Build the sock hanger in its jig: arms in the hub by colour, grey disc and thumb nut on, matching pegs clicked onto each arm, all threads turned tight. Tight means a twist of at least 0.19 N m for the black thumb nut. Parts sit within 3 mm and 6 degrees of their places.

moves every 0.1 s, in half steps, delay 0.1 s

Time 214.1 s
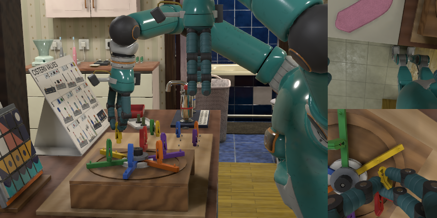C512 R472580567491599507459490591000t500492644i512512646m488502645e519519626 L516540486500600500505500600126t500575645i512426647m488426647e555518434

Ri500480490m500497499
hold
hold
R500500502502504498500
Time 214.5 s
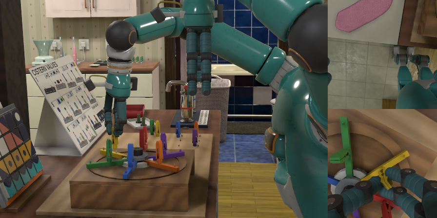C512 R470582565490599508462489592000t500492644i512511646m488502645e518520623 L516540486500600500505500600126t500575645i512426647m488426647e555518434

R500500504502508494500
R500502504502506496500
hold
R500504500
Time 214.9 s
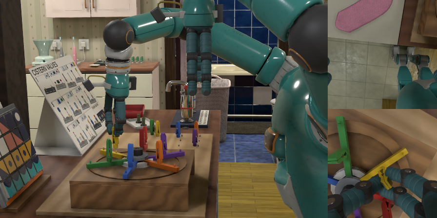C512 R470582566493599509465489593000t500492644i512511646m488502645e517520622 L516540486500600501505500600126t500575645i512426647m488426647e555518434

R500508500
R500510500
R500510500e500498496
R500512500t500515493m500498500
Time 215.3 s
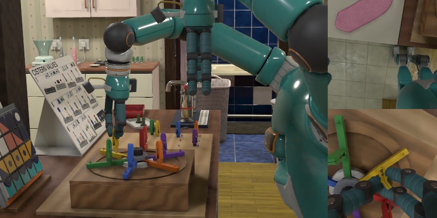C512 R470583566493599509465489593000t500492644i512511646m488502645e517521622 L516540486500600501505500600126t500575645i512426647m488426647e555518434

R500514500
R500518502
R500522504i500479489
R498522504
